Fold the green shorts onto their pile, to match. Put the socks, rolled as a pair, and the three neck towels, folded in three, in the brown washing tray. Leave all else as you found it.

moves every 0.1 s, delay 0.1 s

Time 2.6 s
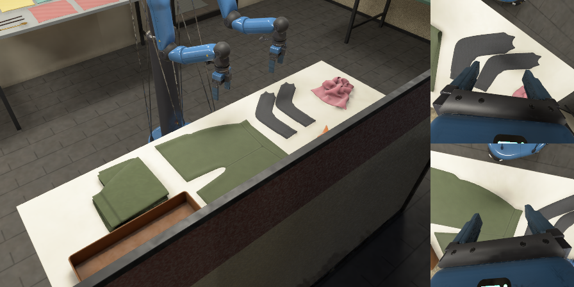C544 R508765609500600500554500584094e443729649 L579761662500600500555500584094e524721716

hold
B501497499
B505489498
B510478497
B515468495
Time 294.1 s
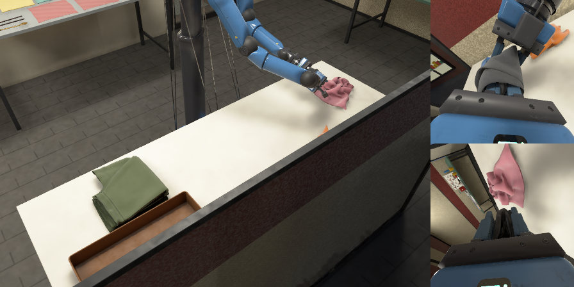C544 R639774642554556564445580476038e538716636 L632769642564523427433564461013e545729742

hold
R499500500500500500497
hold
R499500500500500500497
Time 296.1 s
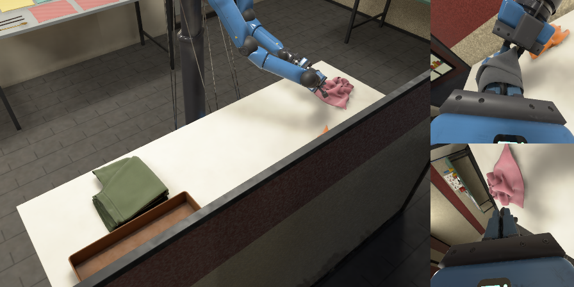C544 R639774642554556563445580476011e539716635 L632769642564522427433564461013e545729742

R503501496
R503500496500500500497
R503500496
R502501496
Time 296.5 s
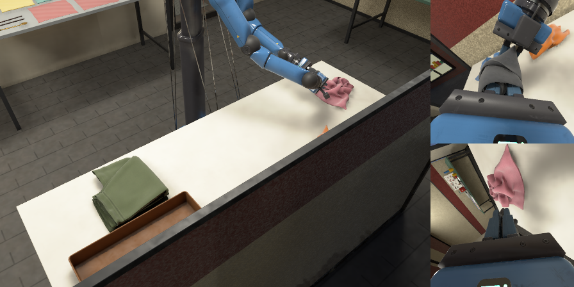C544 R641775640553556563445580476010e541714634 L632769642564522427433564461014e545729742

R503500496
R503500497
R502500498
R501500499
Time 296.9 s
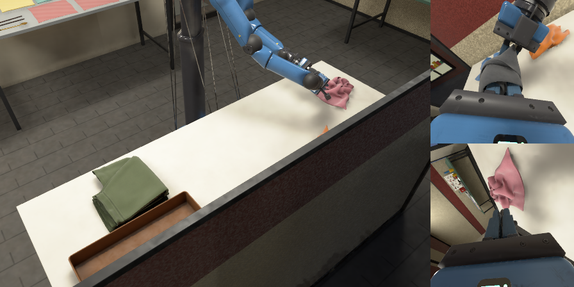C544 R642775639553556563445580476010e543712633 L632769642564522427433564461014e545729742

hold
hold
R500500500
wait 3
R498499502
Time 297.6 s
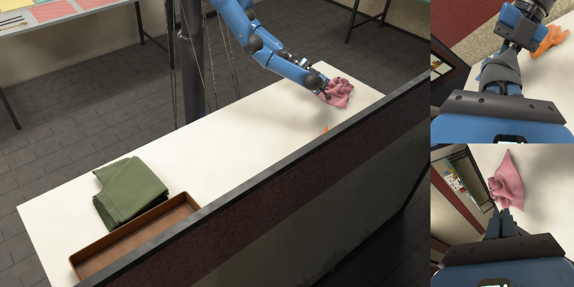C544 R642775638554556563445580476009e544712632 L632769642564522427433564461014e545729742

R496498504
R496498505
R495499505
R495498505
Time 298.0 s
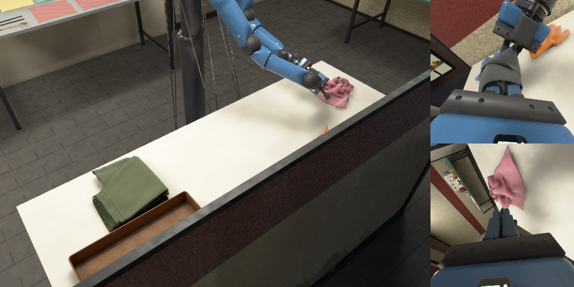C544 R641775640554556563445580476009e542714634 L632769642564522427433564461014e545729742

R495498505
R496499505
R496499505
hold
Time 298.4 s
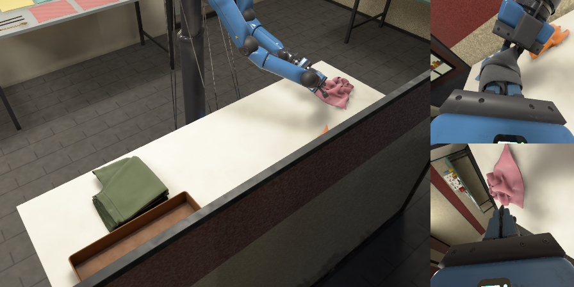C544 R639774642554556563445580476009e539716635 L632769642564522427433564461014e545729742

R499499502
hold
hold
hold
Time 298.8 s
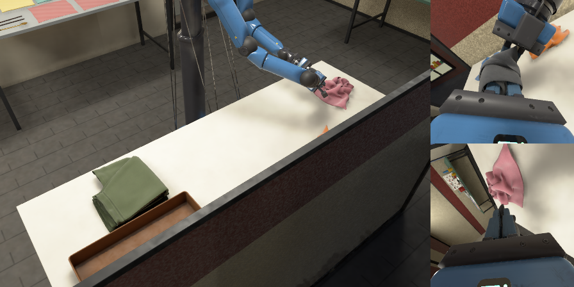C544 R639774642553556563444580476009e538717636 L632769643564522427433564461014e545729742

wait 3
R499500500500500500540 L500500499500500500505
R500500500500500500540
R500499501500500500540
R500499501500500500540
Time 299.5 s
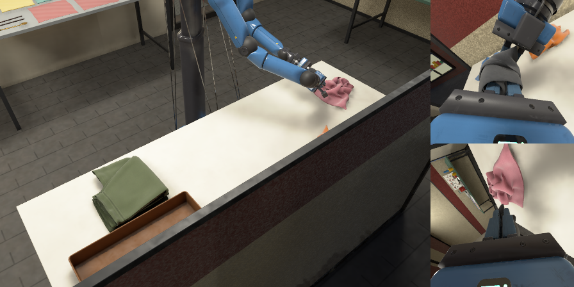C544 R639774642554556563445580476009e538717636 L632769642564522427433564461018e545729742

R499500500500500500540
R500500500500500500540
R500499500500500500538
R500499500
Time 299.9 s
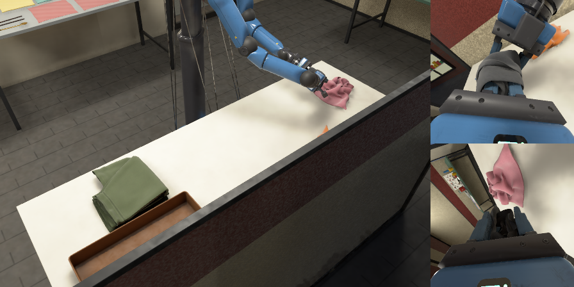C544 R639774642553556563444580477053e538717636 L632769642564522427433564461019e545729742

hold
hold
L500499501500500500505
hold
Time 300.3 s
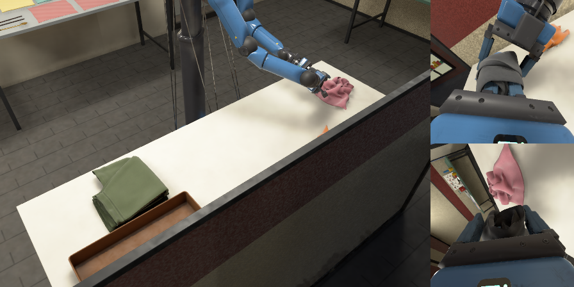C544 R639774642553556563445580476085e538717636 L632769642564523427433564461019e545729742

hold
hold
hold
hold
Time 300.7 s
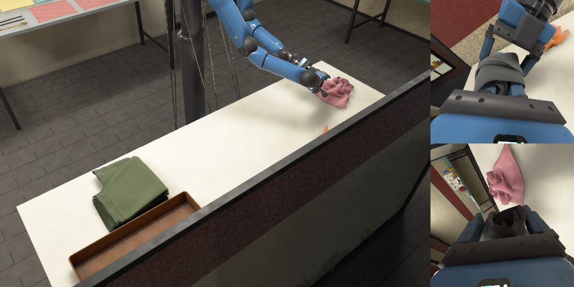C544 R639774642553556563445580476085e538717636 L632769642564522427433564461024e545729742

L500500500500500500504
hold
hold
hold
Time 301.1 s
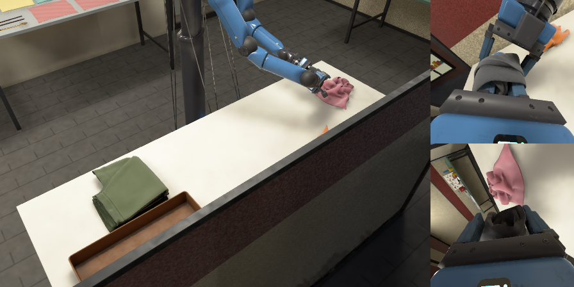C544 R639774642553556563445580476085e538717636 L632769642564523427433564461027e545729742

hold
hold
hold
hold
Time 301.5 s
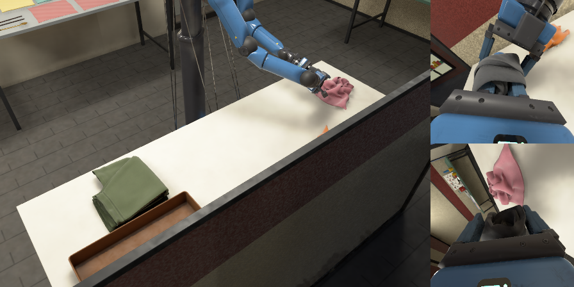C544 R639774642553556563445580476085e538717636 L632769642564522427433564461027e545729742

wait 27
R500500500500500500509
hold
hold
hold
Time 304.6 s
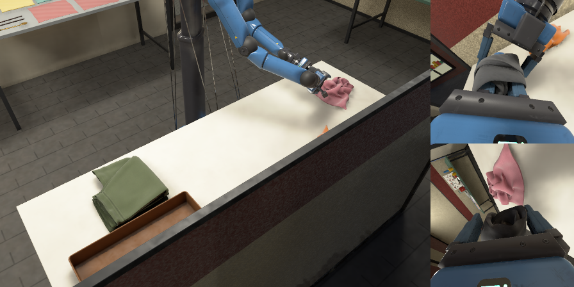C544 R639774642553556563444580477094e538716636 L632769642564522427433564461027e545729742

R498499502
R496498504
R494498506
R493497509
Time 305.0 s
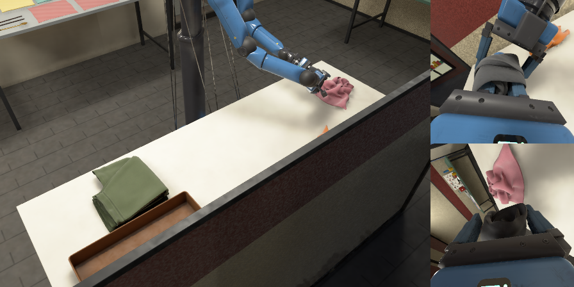C544 R638774643553556563444580476094e537717637 L632769642564523427433564461027e545729742

R492497510
R491497510
R492497509
R494498508
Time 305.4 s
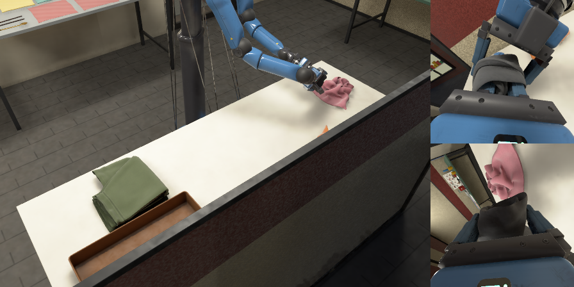C544 R634772648553556563444580476094e532721640 L632769642564522427433564461027e545729742

R496498505
hold
hold
R500500501
hold
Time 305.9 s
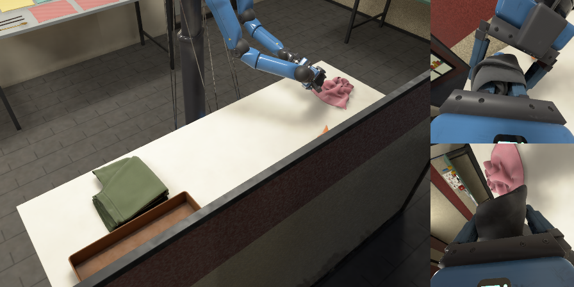C544 R633772649553556563444580477094e529722641 L632769642564522427433564461027e545729742

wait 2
L499499500500500500493
hold
L500500500
hold
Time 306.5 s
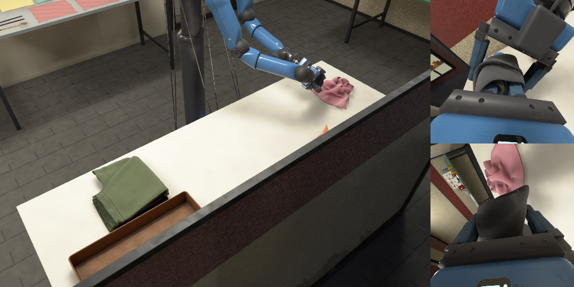C544 R633772650553556563444580477094e529722641 L632769642564522427433564461020e545729742

hold
hold
R500499500500500500491 L500500500500500500493
hold
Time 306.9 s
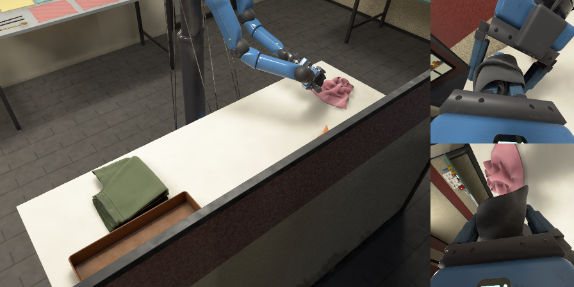C544 R633772650553556563444580477094e529722641 L632769642564522427433564461014e545729742

hold
hold
L499499500
hold
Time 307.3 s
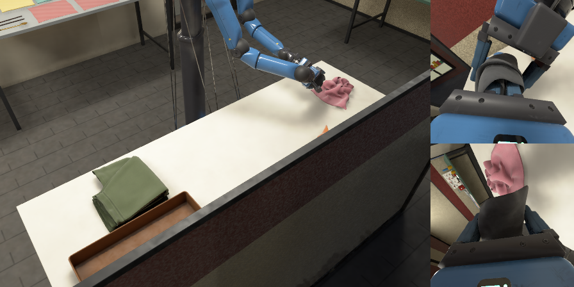C544 R633772649553556563444580477085e529722641 L632769642564523427433564461013e545729742

R499500500500500500490
hold
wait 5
R500500500500500500490
hold
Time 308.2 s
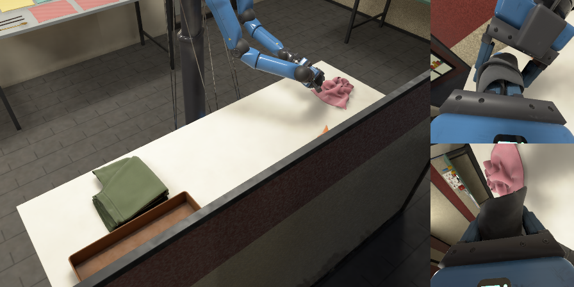C544 R633772649553556563444580477075e529722641 L632769642564522427433564461013e545729742

R500499500
hold
hold
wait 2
R501501498
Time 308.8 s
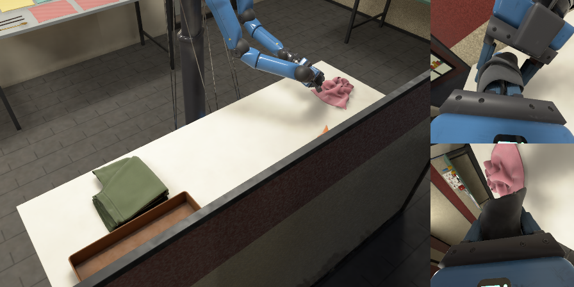C544 R633772649553556563444580477065e529722641 L632769642564523427433564461013e545729742

R503502496
R503502495
R503502495500500500497
R503501495
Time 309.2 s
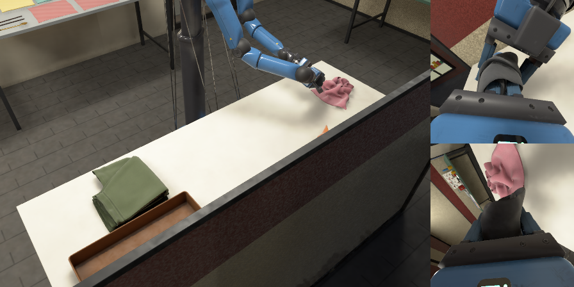C544 R634772648553556564444580477065e531721640 L632769642564523427433564461013e545729742

R503501496 L500499501
hold
R500500499
hold
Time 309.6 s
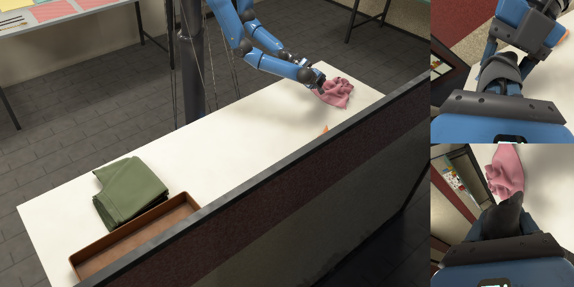C544 R635773647553556564444580476062e532720639 L632769642564523427433564461013e545729742

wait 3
R500500500500500500515 L500499500500500500504
hold
hold
R499500500
hold
hold
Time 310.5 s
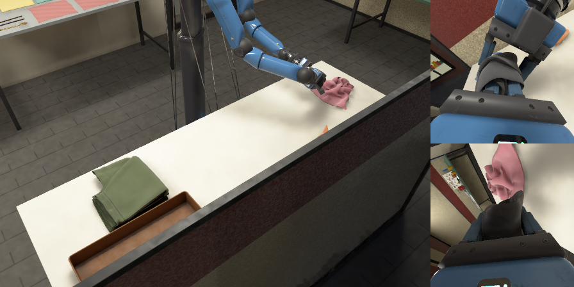C544 R635773647553556563444580476075e532720639 L632769642564523427433564461017e545729742

hold
hold
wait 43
R501500498
R504501496
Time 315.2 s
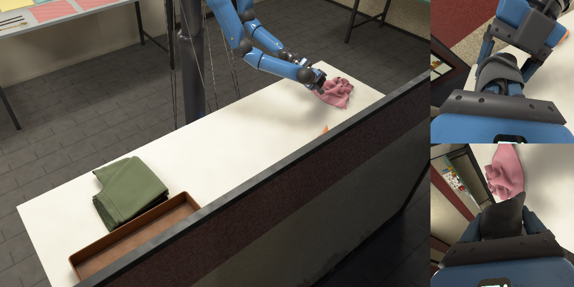C544 R635773647553556563444580476077e532720639 L632769642564523427433564461017e545729742

R505501494
R506501493
R506502494
R505502494
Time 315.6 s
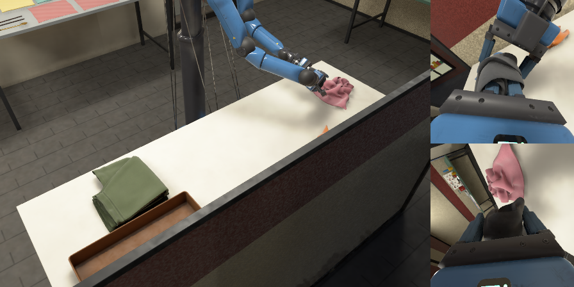C544 R638774644553556564444580476077e535718637 L632769642564523427433564461017e545729742

R503501495
R501500498
hold
hold
R500499501500500499497
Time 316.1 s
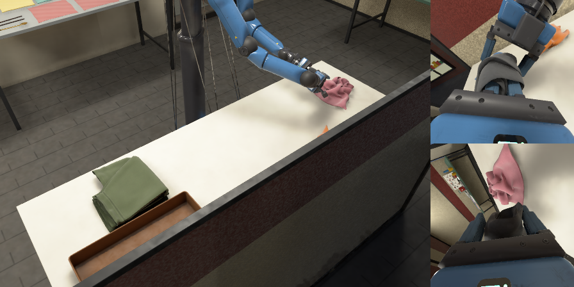C544 R639774642553556564444580476077e538716636 L632769642564523427433564461017e545729742

R500499501500500500496
R500500500500500500508
hold
R500500500500500500497
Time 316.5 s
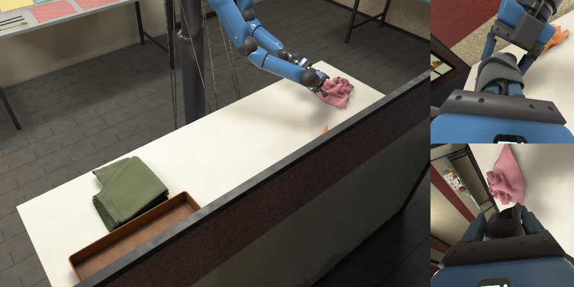C544 R639774643553556563445580476073e538717636 L632769642564523427433564461017e545729742

hold
hold
hold
R500499500500500500497
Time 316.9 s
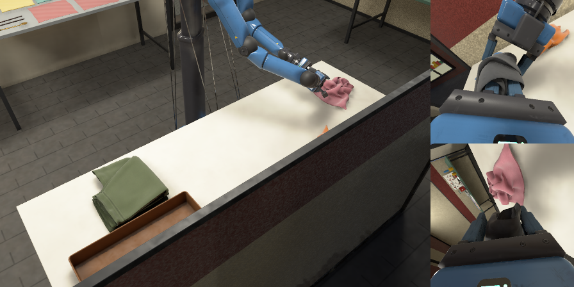C544 R639774643553556563445580476070e538716636 L632769642564523427433564461017e545729742

hold
R499500500500500500497
R499500500
R500500500500500500497
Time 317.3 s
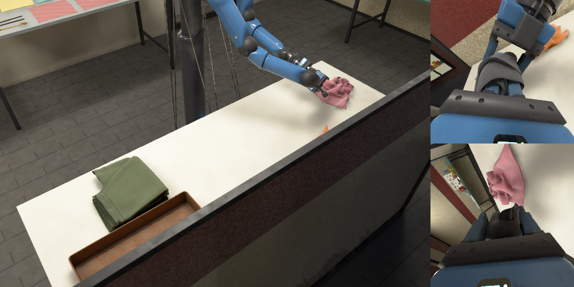C544 R639774643553556564445580476065e538717636 L632769642564523427433564461017e545729742

R500499500
R500499500500500500497
hold
R500500500500500500497
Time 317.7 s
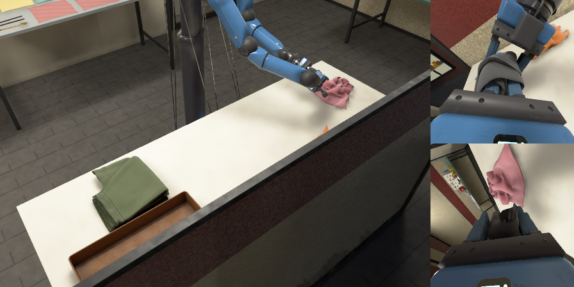C544 R639774643553556564445580476059e538717636 L632769642564523427433564461017e545729742

hold
R499500500500500500497
hold
R500500500500500500497
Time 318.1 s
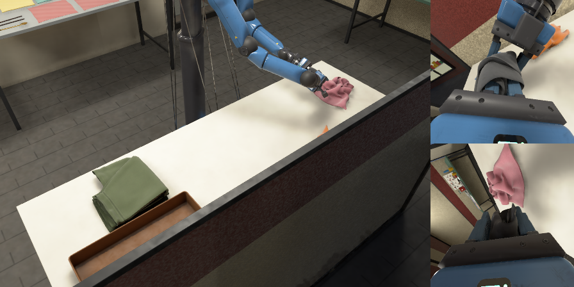C544 R639774642553556564445580476053e538716636 L632769642564523427433564461017e545729742

hold
R500499501500500500497
R499500501
R499500500499500500497
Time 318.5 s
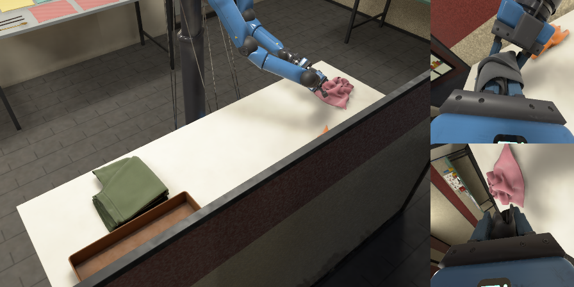C544 R639774642553556563445580477047e538716636 L632769642564523427433564461017e545729742

hold
R499500501500500500497
hold
R499500500500500500497
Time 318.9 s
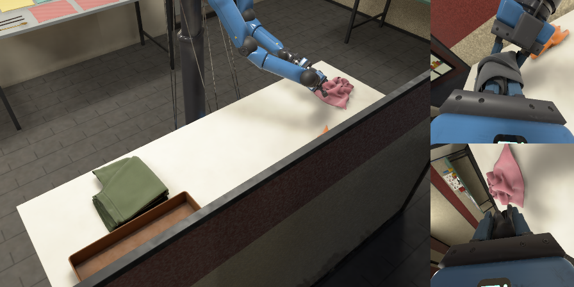C544 R639774642554556563444580476042e538717636 L632769642564523427433564461016e545729742

R500500500
R500500500500499500497
hold
R499500500500500499497
